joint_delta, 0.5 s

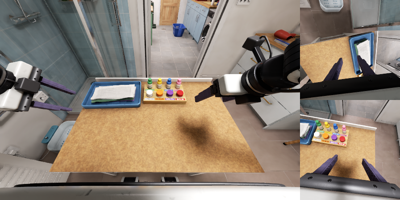R joints 106 68 -90 140 -101 87 72, 405 -244 179, 47 0 -88, 1 -100 1, 100. L joints 81 92 -68 129 -86 73 -54, 407 328 165, 40 -21 -89, 91 0 40, 60. Torso joints 293. Base. Head 0 50. Camera 147 0 477, 64 0 -76, 0 -100 0

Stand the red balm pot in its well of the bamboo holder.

done
